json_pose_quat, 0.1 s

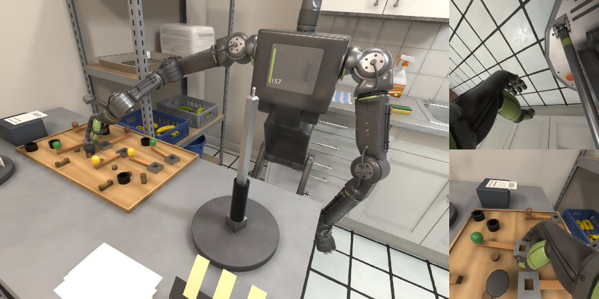R 448 -636 874, 46 -21 -86, -36 -93 3, 22, tips 15 20 124, 16 70 125, 6 44 72, -10 40 63, -21 39 57. L 44 282 462, -87 5 -49, -47 -40 79, 50, tips 15 -14 125, 21 -79 126, 4 -80 125, -12 -80 122, -28 -82 109. Base. Camera 904 159 1327, -77 -37 -51, -47 88 7
{"right": {"position": [0.448, -0.636, 0.874], "rotation": [0.062, 0.949, -0.173, 0.254], "gripper": 0.022, "thumb": [0.015, 0.020, 0.124], "index": [0.016, 0.070, 0.125], "middle": [0.006, 0.044, 0.072], "ring": [-0.010, 0.040, 0.063], "little": [-0.021, 0.039, 0.057]}, "left": {"position": [0.044, 0.282, 0.462], "rotation": [0.259, 0.716, -0.485, -0.430], "gripper": 0.050, "thumb": [0.015, -0.014, 0.125], "index": [0.021, -0.079, 0.126], "middle": [0.004, -0.080, 0.125], "ring": [-0.012, -0.080, 0.122], "little": [-0.028, -0.082, 0.109]}, "base": [0.000, 0.000, 0.000]}

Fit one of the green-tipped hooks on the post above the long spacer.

{"right": {"position": [0.448, -0.636, 0.876], "gripper": 0.007, "thumb": [0.016, 0.043, 0.119], "index": [0.018, 0.049, 0.119], "middle": [0.006, 0.044, 0.069], "ring": [-0.010, 0.040, 0.060], "little": [-0.021, 0.040, 0.055]}, "left": {"rotation": [0.260, 0.716, -0.485, -0.430], "thumb": [0.015, -0.014, 0.124], "middle": [0.004, -0.079, 0.125], "ring": [-0.012, -0.079, 0.122]}}
